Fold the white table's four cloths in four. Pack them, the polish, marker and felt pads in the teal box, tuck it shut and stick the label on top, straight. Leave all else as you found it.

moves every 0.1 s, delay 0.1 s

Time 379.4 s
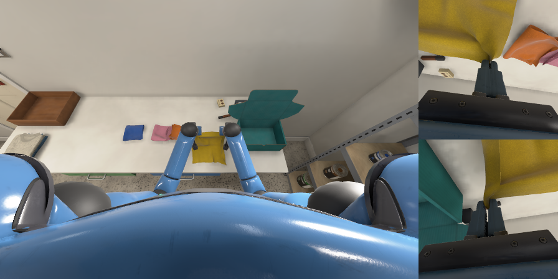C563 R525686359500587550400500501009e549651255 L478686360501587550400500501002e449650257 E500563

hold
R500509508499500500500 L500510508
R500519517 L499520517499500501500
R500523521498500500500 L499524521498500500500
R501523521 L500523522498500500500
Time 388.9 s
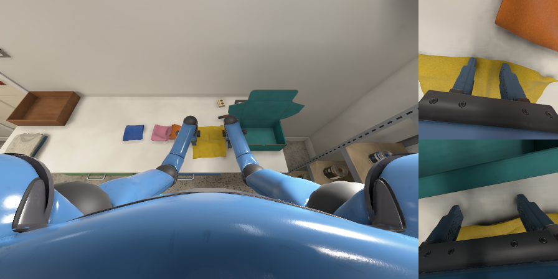C563 R536716357510600500499500400094e545644280 L474717357500600500501500600042e454644281 E500563

R510500501
R507500500
R504500500500500499492
R502498500
R499495501500500500484
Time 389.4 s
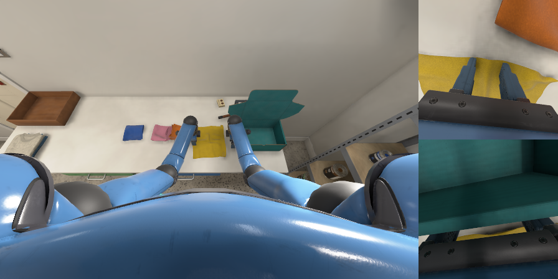C563 R540716357510599500499500400094e547644280 L474717357500600500501500600042e454644281 E500563

R497492501
R496490500500500500486
R494489500
R493489500
R496493500
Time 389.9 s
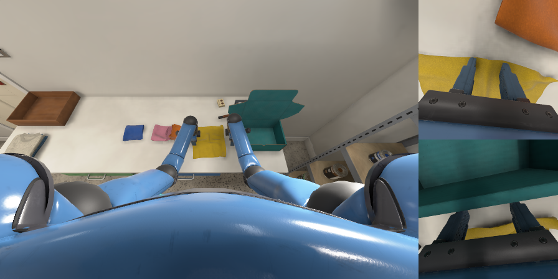C563 R539712357511599500499500400071e547645279 L474717357500600500501500600042e454644281 E500563

R499498500
hold
hold
hold
R500500501
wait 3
R491500500500500503508
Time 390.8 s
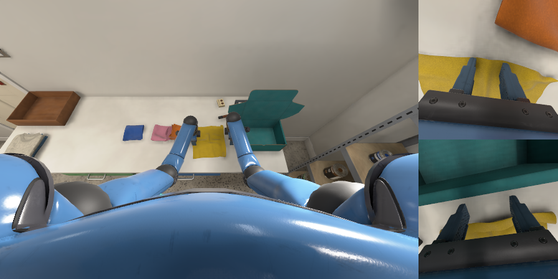C563 R538710357511599500499500400071e546644279 L474717357500600500501500600042e454644281 E500563

R482499500500500505516
R478498500500500506500
R477499500500500506524
R476500500500500506500
R476500500500500506500
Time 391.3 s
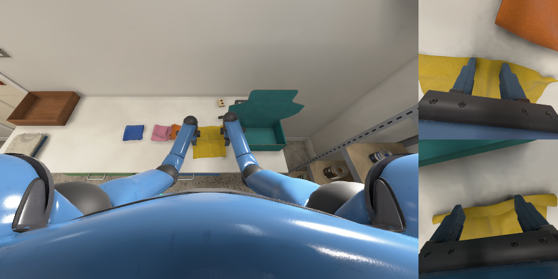C563 R526710357500600500499500400094e545644280 L474717357500600500501500600042e454644281 E500563

R475503499
R474506499
R477508499
R482510499
R490509500
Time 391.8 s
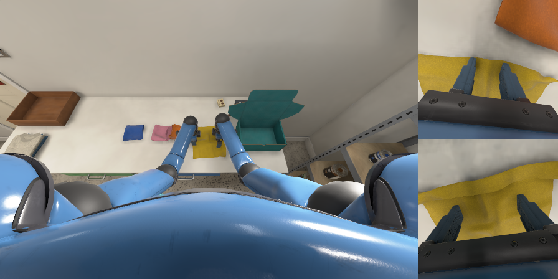C563 R514713357497600500499500400094e541643282 L474717357500600500501500600042e454644281 E500563

R497507500500500501500
R500507500
R501507500
R500504501
R500503501
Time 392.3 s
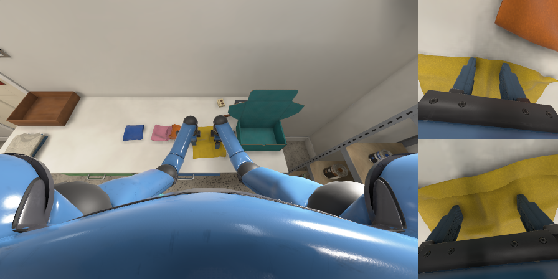C563 R513717357496600500499500400094e540642282 L474717357500600500501500600042e454644281 E500563

R501502500
R502500500
R504500500
R506500500
R508500500
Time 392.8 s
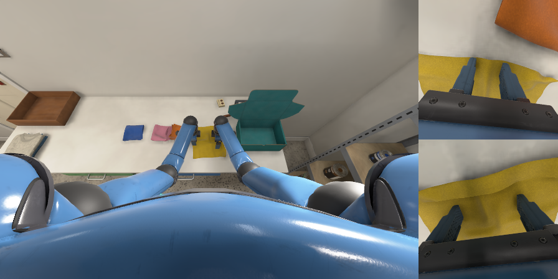C563 R514717357496600500499500400094e540643282 L474717357500600500501500600042e454644281 E500563

R509500501
R510500501
R512500500
R514500500
R515500500
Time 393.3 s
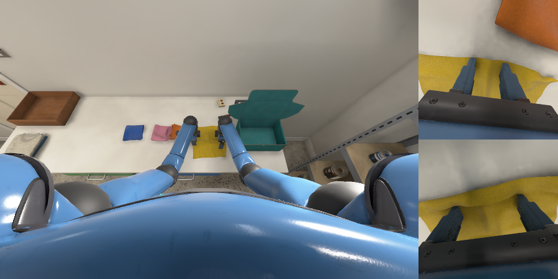C563 R520717357496600500499500400094e543643281 L474717357500600500501500600042e454644281 E500563

R516500500
R517500501
R517500501
R517500500
R511501500
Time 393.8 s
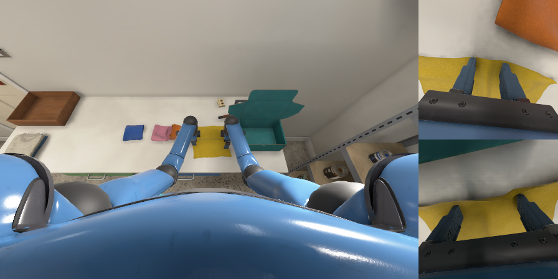C563 R529717357496600500499500400094e546644280 L474717357500600500501500600042e454644281 E500563

hold
R500500500
hold
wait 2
R500495501500500498496
R501490502500500496490
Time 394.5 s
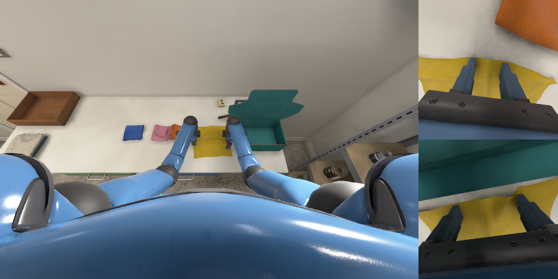C563 R531717356496600500499500400094e547645279 L474717357500600500501500600042e454644281 E500563

R500492502500500497490
R500497502500500499471
R500500503
hold
R500500502
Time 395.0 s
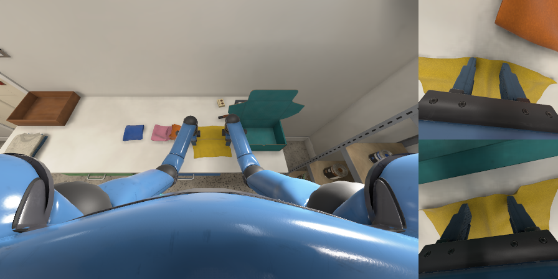C563 R531714357500600500499500400058e546644280 L474717357500600500501500600042e454644281 E500563

R500500501500500500484
hold
R500500501
hold
hold
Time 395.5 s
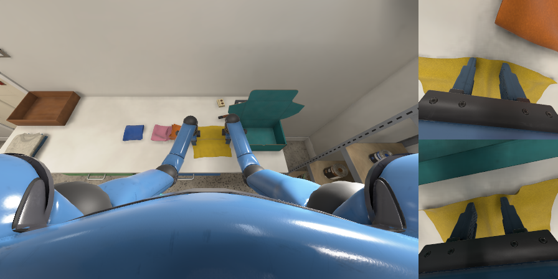C563 R531714358500600500499500400043e546644280 L474717357500600500501500600042e454644281 E500563

R500504500
R500508500
R500508500
R500506501
R500504501
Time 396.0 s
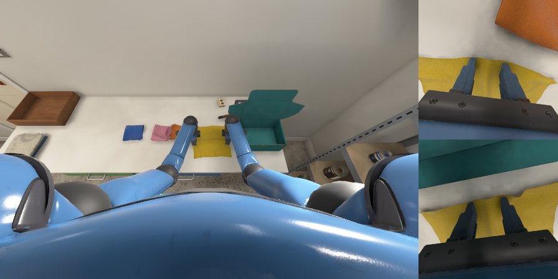C563 R531717358500600500499500400043e546644281 L474717357500600500501500600042e454644281 E500563

R500503500
hold
hold
R500503500500500500495 L500502500499500500496
hold
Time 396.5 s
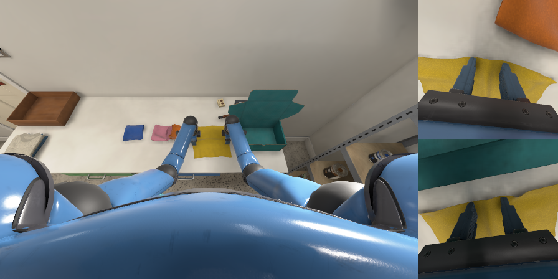C563 R531717358500600500499500400043e546644281 L474717357500600500501500600042e454644281 E500563

hold
hold
hold
hold
R500503499500500500496 L500502500500500500496
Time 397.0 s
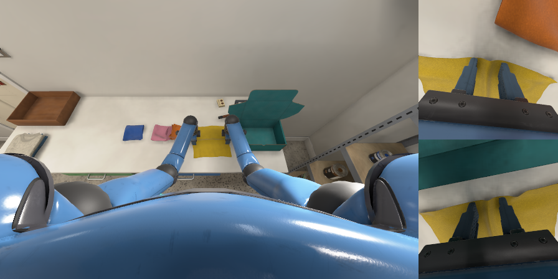C563 R531717358500600500499500400038e546644281 L474717357500600500501500600038e454644282 E500563

hold
hold
hold
R500503500500500501496 L500502500500500500496
hold
hold
